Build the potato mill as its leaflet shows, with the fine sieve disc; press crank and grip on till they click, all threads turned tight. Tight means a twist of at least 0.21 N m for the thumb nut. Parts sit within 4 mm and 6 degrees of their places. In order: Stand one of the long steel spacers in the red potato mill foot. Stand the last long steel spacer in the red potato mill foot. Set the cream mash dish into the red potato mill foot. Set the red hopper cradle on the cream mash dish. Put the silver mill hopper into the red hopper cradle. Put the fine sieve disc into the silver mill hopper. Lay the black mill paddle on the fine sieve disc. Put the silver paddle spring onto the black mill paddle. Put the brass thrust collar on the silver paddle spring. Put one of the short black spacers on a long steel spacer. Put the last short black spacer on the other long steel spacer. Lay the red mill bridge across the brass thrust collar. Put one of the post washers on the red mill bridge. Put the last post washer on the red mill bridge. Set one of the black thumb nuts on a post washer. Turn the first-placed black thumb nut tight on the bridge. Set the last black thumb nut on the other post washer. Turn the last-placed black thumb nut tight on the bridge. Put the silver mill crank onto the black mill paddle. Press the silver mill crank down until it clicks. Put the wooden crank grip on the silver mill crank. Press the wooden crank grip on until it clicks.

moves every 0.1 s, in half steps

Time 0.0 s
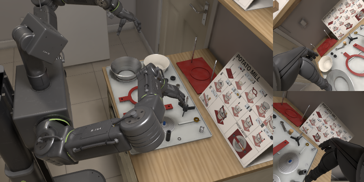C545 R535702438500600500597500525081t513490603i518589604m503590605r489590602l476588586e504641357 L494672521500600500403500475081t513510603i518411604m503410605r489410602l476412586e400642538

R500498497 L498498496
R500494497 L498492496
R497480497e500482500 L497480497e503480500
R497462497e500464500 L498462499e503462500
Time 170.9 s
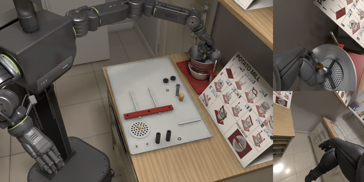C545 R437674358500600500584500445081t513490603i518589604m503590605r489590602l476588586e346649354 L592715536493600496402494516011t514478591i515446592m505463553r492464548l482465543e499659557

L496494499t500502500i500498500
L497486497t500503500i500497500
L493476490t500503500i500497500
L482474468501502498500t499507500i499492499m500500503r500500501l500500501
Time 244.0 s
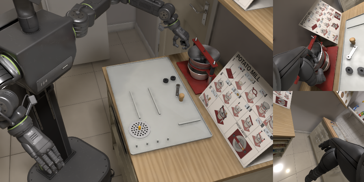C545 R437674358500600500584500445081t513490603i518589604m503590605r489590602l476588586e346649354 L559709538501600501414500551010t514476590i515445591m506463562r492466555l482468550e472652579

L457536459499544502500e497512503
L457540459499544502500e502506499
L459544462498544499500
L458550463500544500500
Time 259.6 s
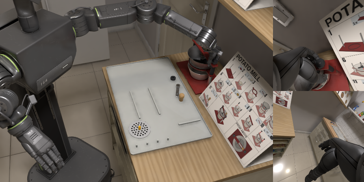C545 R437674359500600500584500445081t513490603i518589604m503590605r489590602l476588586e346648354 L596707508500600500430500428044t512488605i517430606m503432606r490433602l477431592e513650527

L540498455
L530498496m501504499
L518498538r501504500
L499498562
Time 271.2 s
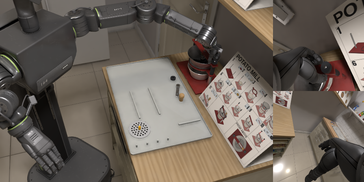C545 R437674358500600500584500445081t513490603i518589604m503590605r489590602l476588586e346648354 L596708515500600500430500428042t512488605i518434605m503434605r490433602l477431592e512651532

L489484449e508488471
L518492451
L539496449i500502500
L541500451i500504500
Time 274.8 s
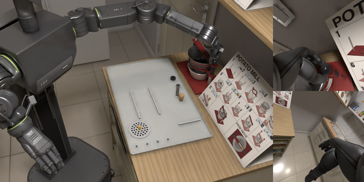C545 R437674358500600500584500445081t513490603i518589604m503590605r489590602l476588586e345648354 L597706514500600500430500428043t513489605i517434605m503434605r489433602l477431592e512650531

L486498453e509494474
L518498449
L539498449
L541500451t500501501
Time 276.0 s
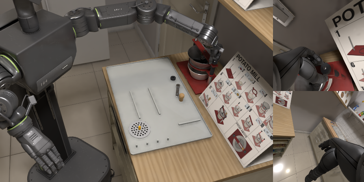C545 R437674358500600500584500445081t513490603i518589604m503590605r489590602l476588586e345648354 L597707514500600500430500428043t513489605i517434605m503434605r490433602l477431592e512650531

L487498451t499499500
L518498451
L537498448t501501500
L541498451m501500500
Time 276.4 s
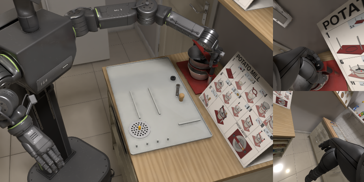C545 R437674359500600500584500445081t513490603i518589604m503590605r489590602l476588586e346648354 L598707507500600500431500428045t512488605i517432606m502430606r490433602l477431592e514650524

L534498489m501504500
L521498535r501504500
L501500563m500501500
L482498564r500501500
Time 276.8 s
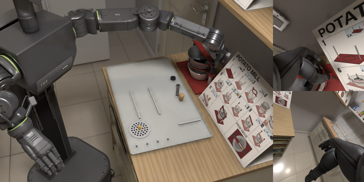C545 R437674358500600500583500445081t513490603i518589604m503590605r489590602l476588586e345648354 L602707508499600500430500428042t513488604i517434605m503433606r490433602l477431592e515653519

L468498547
L461500529
L457500498t497496500e488486544
L461500468t497496500e493484517
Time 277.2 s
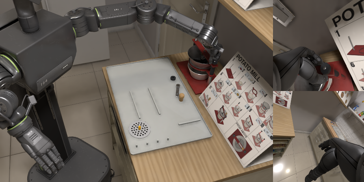C545 R437674358500600500583500445081t513490603i518589604m503590605r489590602l476588586e345648354 L597707514500600500430500428043t513489604i517434605m503434605r490433602l477431592e512650531

L488498453
L518498451
L537498448t501500500
L541498451
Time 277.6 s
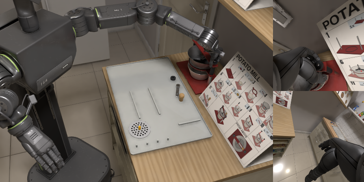C545 R437674359500600500584500445081t513490603i518589604m503590605r489590602l476588586e346648354 L598707507500600500431500428044t512487604i517433606m503430606r490433602l477431592e514650524

L532498488
L521498535
L501498563
L482498564
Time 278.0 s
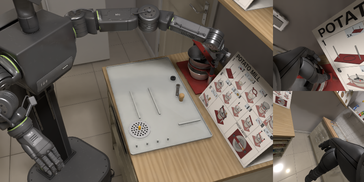C545 R437674358500600500583500445081t513490603i518589604m503590605r489590602l476588586e345648354 L602707508499600500430500428041t513488605i517434605m503434605r490433602l477431592e515653519

L468500547
L464500534t499500500
L474500520t496497500
Lt496495500
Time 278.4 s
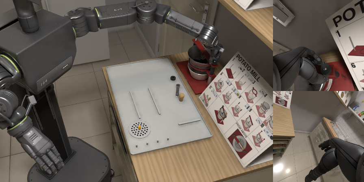C545 R437674358500600500583500445081t513490603i518589604m503590605r489590602l476588586e345648354 L598707515500600500430500428044t514490605i517434605m503434605r490433602l477431592e512651531

L493500502t499498500
hold
hold
L481498478e501490498
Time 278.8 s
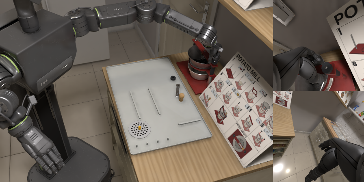C545 R437674358500600500584500445081t513490603i518589604m503590605r489590602l476588586e346648354 L597707515500600500430500428041t512487605i517434605m503434605r490433602l477431592e512651531

L472498459
L489496449
L518498451
L537498450
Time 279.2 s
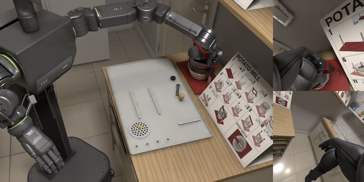C545 R437674359500600500584500445081t513490603i518589604m503590605r489590602l476588586e346648354 L595707509500600500431500428044t512487605i517429606m503433606r490433602l477431592e513650528

L541500451
L534500489
L522498533
L502496561r501503500
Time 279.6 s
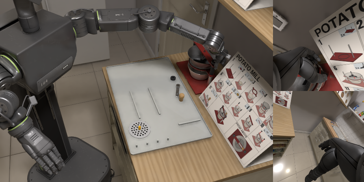C545 R437674358500600500583500445081t513490603i518589604m503590605r489590602l476588586e345648354 L602707505499600500430500428041t512487605i517434605m503433605r489432602l477431592e515653516

L482496564r500501500
L468498549
L462500531e485484562
L457500498e488484544
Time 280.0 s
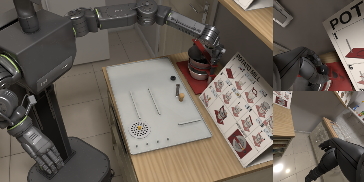C545 R437674358500600500583500445081t513490603i518589604m503590605r489590602l476588586e345648354 L598707514500600500430500428045t514491605i517434605m503434605r490433602l477431592e513651529

L459500468e495486517
L486500453
L520498452
L539498451
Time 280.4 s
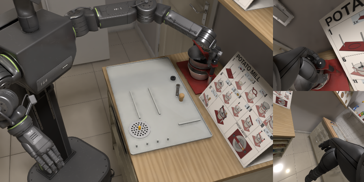C545 R437674359500600500584500445081t513490603i518589604m503590605r489590602l476588586e346648354 L596707509500600500431500428044t512488605i517430606m503433606r489433602l477431592e513650528

L541498451
L532500490
L521498535
L502498561
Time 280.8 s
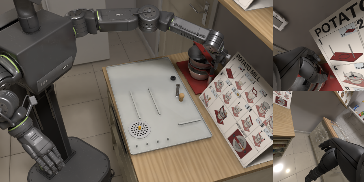C545 R437674358500600500583500445081t513490603i518589604m503590605r489590602l476588586e345648354 L602707505499600500430500428042t512488605i517434605m503433605r489433602l477431592e515653517

L483498562
L468498547
L460498531
L457500498e488480542
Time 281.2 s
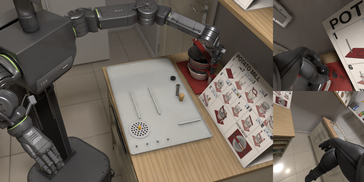C545 R437674358500600500583500445081t513490603i518589604m503590605r489590602l476588586e345648354 L598707514500600500430500428045t514491605i517434605m503434605r489433602l477431592e513651529

L461500468e493484517
L486500453
L518498451
L537498448
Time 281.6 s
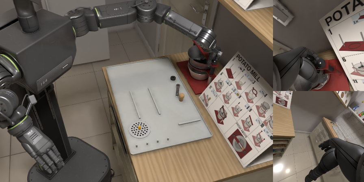C545 R437674359500600500584500445081t513490603i518589604m503590605r489590602l476588586e346648354 L595707509500600500431500428044t512488605i517430606m503433605r489433602l477431592e513650528

L541498451
L532500490
L521498535
L502498561
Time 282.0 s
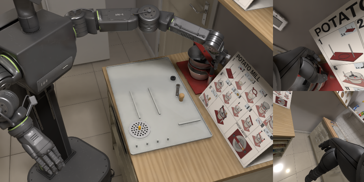C545 R437674358500600500583500445081t513490603i518589604m503590605r489590602l476588586e345648354 L602708505499600500430500428042t512488605i517434605m503433605r489432602l477431592e515653517

L483498562
L468498547
L462498531
L457500498e488482542
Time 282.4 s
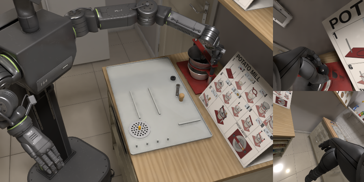C545 R437674358500600500583500445081t513490603i518589604m503590605r489590602l476588586e345648354 L598707514500600500430500428045t514491605i517434605m503434605r489433602l477431592e513651529

L461500468
L486498453
L518498451
L537498450
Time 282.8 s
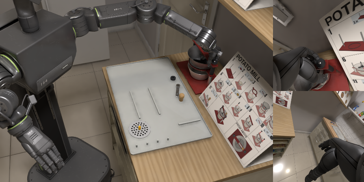C545 R437674359500600500584500445081t513490603i518589604m503590605r489590602l476588586e346648354 L595707509500600500430500428043t512488605i517430606m503434605r489433602l477431592e513650528

L541500451
L534498489
L522498533
L502498561r501504500
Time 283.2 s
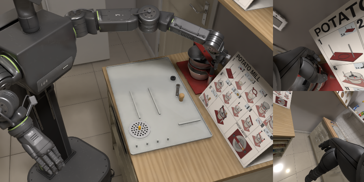C545 R437674358500600500583500445081t513490603i518589604m503590605r489590602l476588586e346648354 L602708505499600500430500428042t512488605i517434605m503433605r489432602l477431592e515653516

L482498564r500501500
L468498549
L460498531t499500500r500499500
L457500498e488482542
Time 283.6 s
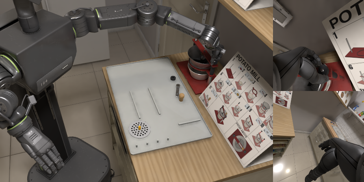C545 R437674358500600500583500445081t513490603i518589604m503590605r489590602l476588586e345648354 L598707514500600500430500428045t514491605i517434605m503434605r489433602l477431592e513651529

L461500468t497496500
L487500451t500499500
L518498451
L537498448
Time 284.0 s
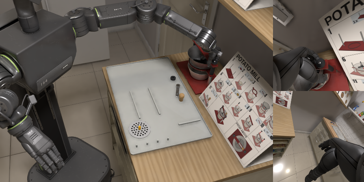C545 R437674359500600500584500445081t513490603i518589604m503590605r489590602l476588586e346648354 L595708509500600500431500428044t512488605i517429606m503433605r490433602l477431592e513650528

L541498451
L534500489
L522498533r501504500
L502498561
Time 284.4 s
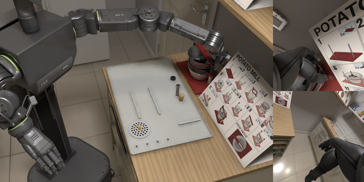C545 R437674358500600500583500445081t513490603i518589604m503590605r489590602l476588586e346648354 L602708505499600500430500428042t513488605i517434605m503433605r489432602l477431592e515653516

L482498564
L468498549
L460498531
L457500498t496496500r500499500e488484544
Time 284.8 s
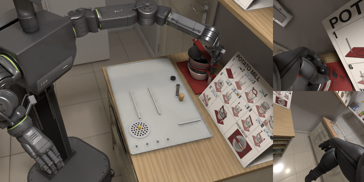C545 R437674358500600500583500445081t513490603i518589604m503590605r489590602l476588586e345648354 L598708514500600500430500428045t515491605i517434605m503434605r490433602l477431592e513651529

L461500468t497496499e496486515
L489498451e508492471
L518498451t500500499
L537498448t501501500
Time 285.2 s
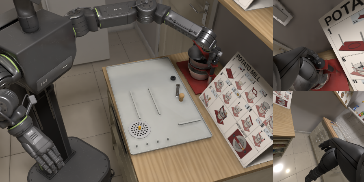C545 R437674359500600500584500445081t513490603i518589604m503590605r489590602l476588586e346648354 L596708509500600500431500428043t512487604i517430606m503433606r489433602l477431592e513650527

L541500451
L532500490
L521498535r501504499
L502496561
